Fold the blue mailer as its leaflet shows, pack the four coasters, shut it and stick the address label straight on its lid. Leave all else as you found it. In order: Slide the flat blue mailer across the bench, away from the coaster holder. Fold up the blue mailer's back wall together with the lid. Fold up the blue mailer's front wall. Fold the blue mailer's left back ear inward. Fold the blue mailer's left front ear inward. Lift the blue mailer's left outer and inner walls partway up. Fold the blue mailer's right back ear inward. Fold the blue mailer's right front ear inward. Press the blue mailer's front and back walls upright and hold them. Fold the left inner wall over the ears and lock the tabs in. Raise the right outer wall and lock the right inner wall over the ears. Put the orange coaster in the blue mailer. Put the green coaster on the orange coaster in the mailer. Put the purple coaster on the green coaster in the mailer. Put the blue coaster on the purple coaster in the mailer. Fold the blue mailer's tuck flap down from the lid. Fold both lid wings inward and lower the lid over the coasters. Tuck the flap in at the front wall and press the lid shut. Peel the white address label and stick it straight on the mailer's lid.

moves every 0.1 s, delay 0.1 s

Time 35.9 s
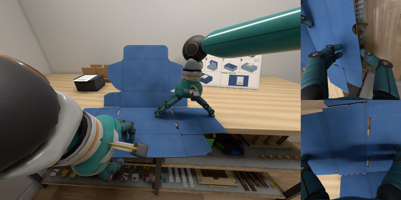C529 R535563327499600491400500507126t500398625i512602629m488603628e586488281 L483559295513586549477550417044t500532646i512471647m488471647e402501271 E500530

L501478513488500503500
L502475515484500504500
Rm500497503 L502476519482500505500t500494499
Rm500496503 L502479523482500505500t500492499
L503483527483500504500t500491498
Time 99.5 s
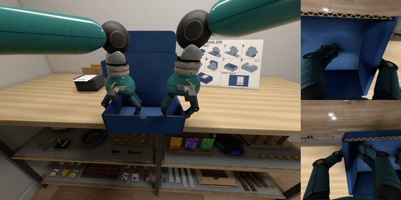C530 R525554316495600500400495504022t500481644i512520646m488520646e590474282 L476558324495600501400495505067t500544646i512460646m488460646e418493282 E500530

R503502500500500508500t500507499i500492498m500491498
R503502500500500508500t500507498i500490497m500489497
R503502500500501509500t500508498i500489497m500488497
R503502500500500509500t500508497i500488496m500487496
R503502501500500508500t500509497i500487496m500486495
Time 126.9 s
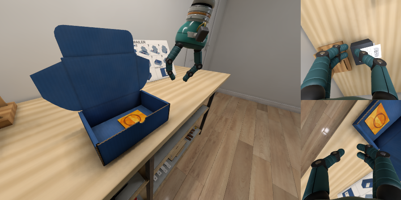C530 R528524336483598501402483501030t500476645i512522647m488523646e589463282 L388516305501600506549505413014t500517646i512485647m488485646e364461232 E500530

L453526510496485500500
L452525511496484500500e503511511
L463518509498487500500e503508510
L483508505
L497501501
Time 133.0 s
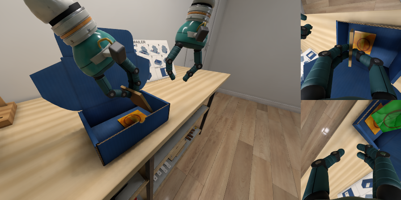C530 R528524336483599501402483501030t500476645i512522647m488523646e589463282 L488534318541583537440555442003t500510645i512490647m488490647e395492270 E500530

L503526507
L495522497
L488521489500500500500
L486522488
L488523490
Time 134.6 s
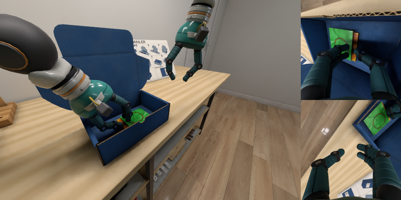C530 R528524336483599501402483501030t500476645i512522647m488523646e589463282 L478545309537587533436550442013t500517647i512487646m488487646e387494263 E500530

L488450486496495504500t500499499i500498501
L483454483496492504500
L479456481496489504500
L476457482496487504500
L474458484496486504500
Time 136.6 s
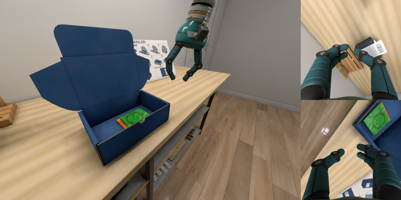C530 R528524336483598501402483501030t500476645i512522647m488523646e589463282 L396506303496598520518520404014t500516646i512486647m488485647e364452225 E500530

L450517508497488501500
L450517507497488501500
L451517507497489500500
L451516506498489500500
L451516506498489500500
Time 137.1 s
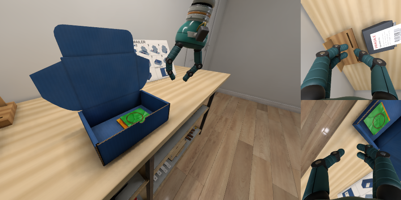C530 R528524336483598501402483501030t500476645i512522647m488523646e589463282 L366516307492599512540514410014t500516646i512486647m488485647e363455226 E500530

L450516506499488500500
L449517505499488501500
L450516505500488501500
L450515505501487500500
L449513505503487500500
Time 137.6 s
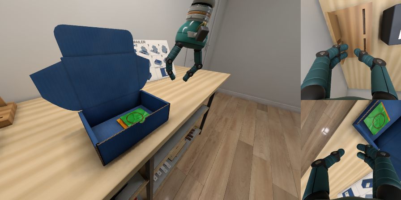C530 R528524336483598501402483501030t500476645i512522647m488523646e589463282 L342524310491599508558512419014t500516646i512486647m488485647e364464233 E500530

L452512505504487501500e506512518
L470508503502492501500
L490502501501497501500
L499500500
hold
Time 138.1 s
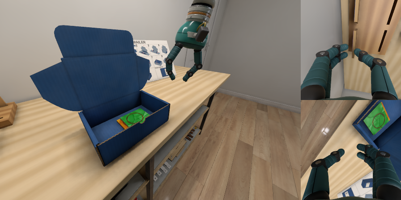C530 R528525336483598500402483501030t500476645i512522647m488523646e589463282 L326528311489599510569515429014t500516646i512486647m488485647e366467238 E500530

hold
hold
L502511498499500499500t500507500i500492500m500493500
L503521497
L502526498499500499500
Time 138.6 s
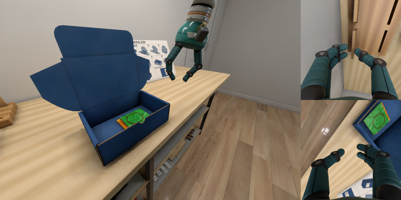C530 R528525336483598501402483501030t500476645i512522647m488523646e589463282 L326533310490599510569514429023t500521646i512481647m488481647e366469238 E500530

L501524499i500497500
L500515499
L500505500
hold
hold
Lt500495500i500504500m500505500
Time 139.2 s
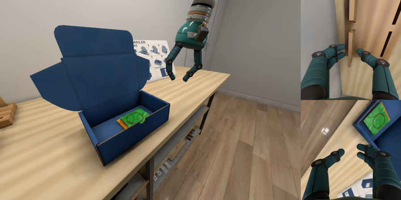C530 R528525336483598501402483501030t500476645i512522647m488523646e589463282 L326539310490599509569514429028t500523646i512478647m488478647e366472239 E500530

Lt500494500i500505500m500506500
Lt500494500i500505500
Lt500494500i500505500m500506500
Lt500494500i500505500m500506500
Lt500494500i500505500m500506500
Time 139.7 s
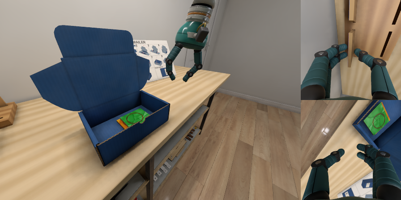C530 R528525336483598501402483501030t500476645i512522647m488523646e589463282 L326539310490599509569514429013t500515646i512484647m488486647e366472239 E500530

Lt500494500i500505500m500506500
Lt500494500i500505500m500506500
Lt500499499i500505500m500502499
Lt500497498i500502499m500503498
Lt500493497i500503498m500506497
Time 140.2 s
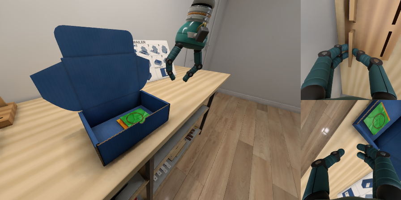C530 R528525336483598500402483501030t500476645i512522647m488523646e589463282 L326539310490599509569514429005t500512646i512489647m488490647e366472239 E500530

Lt500489495i500505497m500507497
Lm500508497
Li500506498
L502497500
L509481498499502501500
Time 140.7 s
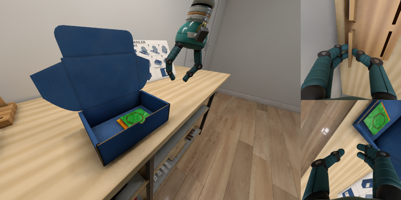C530 R528525336483598500402483501030t500476645i512522647m488523646e589463282 L327539310490599509569514429003t500510645i512489646m488490647e366472238 E500530

L518466495498504502500
L533467492497507503500
L546478489497510504500
L552484487497512503500
L552485487497512501500
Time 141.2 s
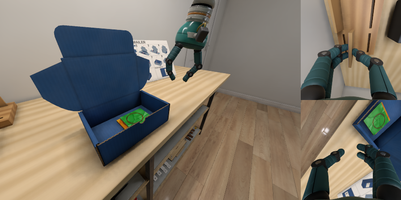C530 R528525336483598500402483501030t500476645i512522647m488523646e589463282 L348524305485599507555514418003t500510645i512489647m488490647e363460228 E500530

L551485488497512500500
L551485488498512498500
L551485487499512497500
L551486486500512496500
L550487487500512495500
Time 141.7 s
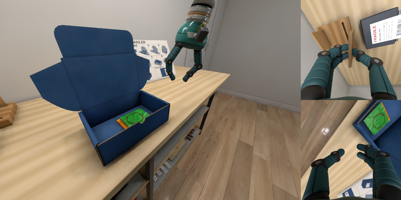C530 R528525336483599500402483501030t500476645i512522647m488523646e589463282 L376516298490599508536511407003t500510645i512489647m488490647e363452222 E500530

L550487487501512495500
L551487488501512494500
L551486488501513494500
L551487488501513494500
L551488488502513494500e502496505
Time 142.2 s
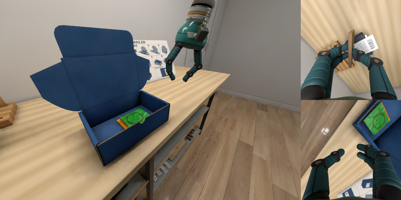C530 R528525336483599500402483501030t500476645i512522647m488523646e589463282 L404509291501599511514511402003t500510645i512489647m488490647e364449221 E500530

L551488489502514494500e502501510
L551488491503514495500i500507497e501507516
L551490493503514495500e502513523
L552490496503514495500e506516533
L553491499502514496500e509518541
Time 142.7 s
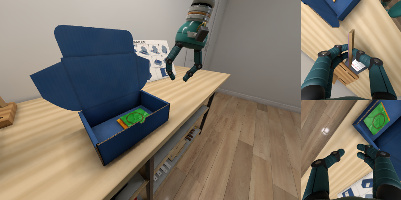C530 R528524336483599500401483501030t500476645i512522647m488523646e589463282 L432503287514598514490516402003t500510645i512489646m488490647e365453231 E500530

L553490503504515497500
L553494507505516497500
L552499511505516497500
L551502516506516497500
L548507521507515497500
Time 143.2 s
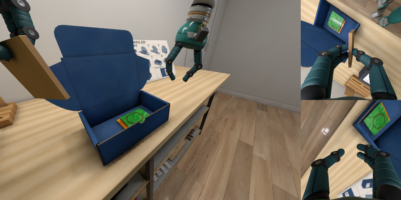C530 R528525336483599500401483501030t500476645i512522647m488523646e589463282 L460502293523596518462526411003t500510645i512489646m488490647e377464257 E500530

L544514524509515497500
L540519527510514497500
L536526529511513497500
L531532530512512496500
L525537530513511496500
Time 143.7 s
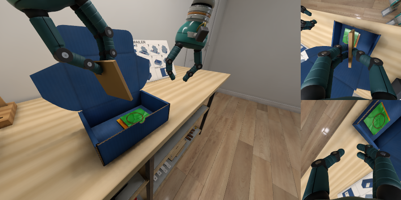C530 R528525336483599501401483501030t500476645i512522647m488523646e589463282 L481516308534590529444544429003t500510645i512489646m488490647e390476270 E500530

L521540529513510496500
L517543526512508496500
L514544523510506496500e505529496
L508537515507504497500
L502528506
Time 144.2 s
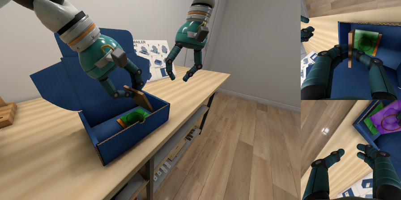C530 R528525336483599501402483501030t500476645i512522647m488523646e589463282 L489536319543582538439557445003t500510645i512489646m488490647e395492270 E500530

L494523496
L487522490
L485523488
L488523490
L493516494
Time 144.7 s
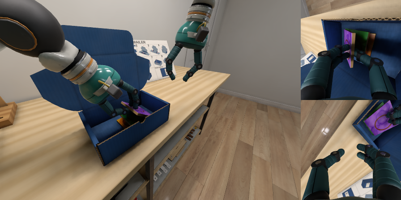C530 R528525336483598501402483501030t500476645i512522647m488523646e589463282 L483547315543581539440558446005t500513647i512491645m488491646e390498264 E500530

Li500503499m500506498
L499503499
Li500503500m500505499
L499503500498500502500t500490496i500502500m500504499
L497508498496500504500t500497499i500501500m500502500
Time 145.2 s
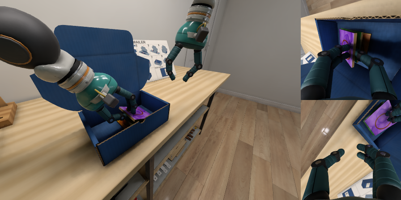C530 R528525336483598500402483501030t500476645i512522647m488523646e589463282 L483548314543581539439558446006t500513647i512490645m488490646e389498263 E500530

L494512495494500506500t500501500i500500499m500500499
L491513492t500502499i500499499m500499499
L489506490497499503500t500501499i500499499m500500499
L490483490497499503500m500500499
L492460490497500503500t500498499
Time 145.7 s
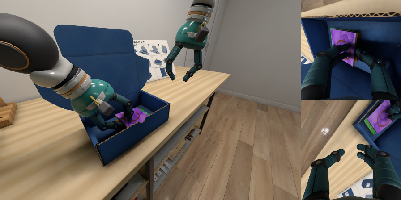C530 R528525336483599500402483501030t500476645i512522647m488523646e589463282 L478550310537586534436551442016t500519647i512487645m488486646e388496262 E500530

L491451487496498503500m500501500
L488453482494494503500t500500499i500501500e492466504
L484456479493490502500t500499499i500500501m500499501e490466499
L479457478493488502500i500499501
L474458481494487501500t500499499
